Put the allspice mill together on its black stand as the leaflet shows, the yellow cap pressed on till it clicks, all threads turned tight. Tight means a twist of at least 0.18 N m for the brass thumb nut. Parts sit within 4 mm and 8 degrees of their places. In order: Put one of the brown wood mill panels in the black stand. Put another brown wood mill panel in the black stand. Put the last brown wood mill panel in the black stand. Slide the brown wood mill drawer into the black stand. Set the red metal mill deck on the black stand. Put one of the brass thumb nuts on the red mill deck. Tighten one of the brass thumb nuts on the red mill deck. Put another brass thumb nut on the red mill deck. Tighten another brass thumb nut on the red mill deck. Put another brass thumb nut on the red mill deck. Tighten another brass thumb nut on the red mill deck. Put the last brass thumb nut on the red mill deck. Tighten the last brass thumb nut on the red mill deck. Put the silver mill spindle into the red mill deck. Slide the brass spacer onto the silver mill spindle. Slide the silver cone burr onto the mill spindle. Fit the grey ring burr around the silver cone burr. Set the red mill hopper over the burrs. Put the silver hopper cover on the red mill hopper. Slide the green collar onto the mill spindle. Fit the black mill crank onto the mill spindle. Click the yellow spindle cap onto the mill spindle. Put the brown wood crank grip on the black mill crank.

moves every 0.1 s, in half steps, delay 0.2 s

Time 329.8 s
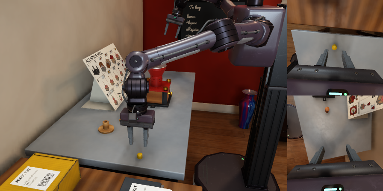C523 R547565642472595487406476525064e637511674 L497624423501600500403501523041e566531442

hold
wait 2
L502496503
L503496505
hold
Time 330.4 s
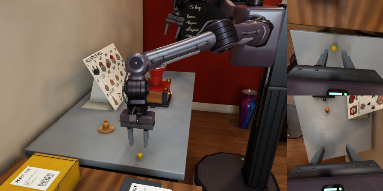C523 R547565642472595487406476525064e637511674 L497624423500600500403500523041e566531441

hold
L507514503
L509532504e497526499
L508544502e494530501
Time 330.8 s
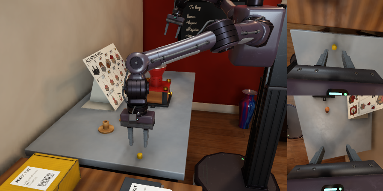C523 R547565642472595487406476525064e637511674 L497624423500600500403500523041e566532441

L506546499
L503536501
L504522502
L504510502498502501500
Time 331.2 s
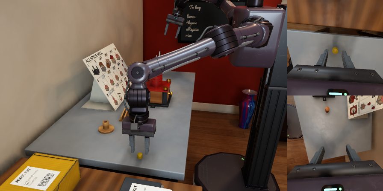C523 R547565642472595487406476525064e637511673 L498634423501600500403501523041e565537442

hold
hold
L503498501500500500460
hold
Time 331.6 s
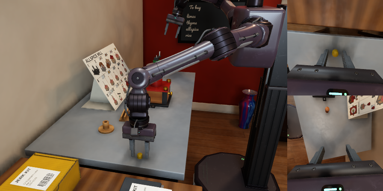C523 R547565642472595487406476525064e637511674 L498636424500600500403500524041e566538442

hold
hold
hold
hold
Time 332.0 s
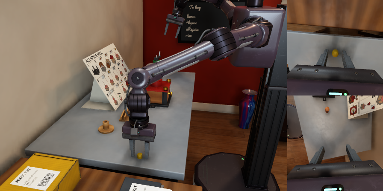C523 R547565642472595487406476525064e637511674 L498636424500600500403500524041e565538442

hold
hold
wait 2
L503478505
L505458511
